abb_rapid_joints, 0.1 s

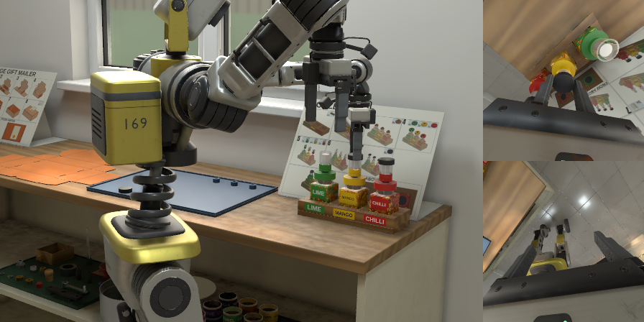R joints -18 130 47 131 -46 81 -119, 277 -197 1180, 0 0 -100, 0 -100 0, 110. L joints 85 24 -81 70 -97 95 24, 545 131 1026, 1 0 -100, 36 93 0, 38. Torso joints 475. Base. Camera -405 -1454 1427, 37 90 -23, 93 -37 1
T_ROB_R: MoveAbsJ [-17.7,130.4,47.5,130.9,-46.4,80.9,-119.5], vmax, fine, tool0;
T_ROB_R: g_MoveTo 110.0;
T_ROB_L: MoveAbsJ [85.3,23.6,-80.9,69.7,-96.8,94.7,24.4], vmax, fine, tool0;
T_ROB_L: g_MoveTo 37.8;
Set_torso [475.1];
Set_base [0.0,0.0,0.0];

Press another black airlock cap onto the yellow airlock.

T_ROB_R: MoveAbsJ [-18.1,130.8,47.5,130.2,-46.3,81.0,-119.8], vmax, fine, tool0;
T_ROB_L: MoveAbsJ [83.8,23.3,-81.6,68.9,-97.3,93.5,23.8], vmax, fine, tool0;
T_ROB_L: g_MoveTo 26.6;
Set_torso [474.2];
